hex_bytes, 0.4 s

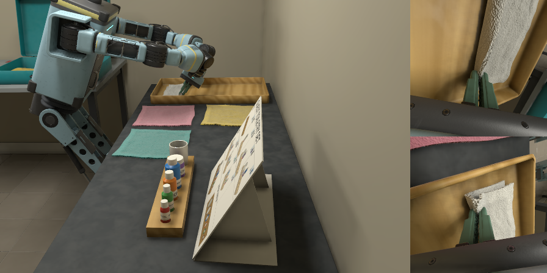R -131 588 1895, -57 82 3, -82 -57 5, 4. L -117 590 2086, -56 83 3, -83 -56 6, 4. Base. Camera 624, -1 40 92, 100 2 0

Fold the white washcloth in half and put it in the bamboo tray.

8047F77DE7FB7FF801D598027F77DC808804800D64800800800
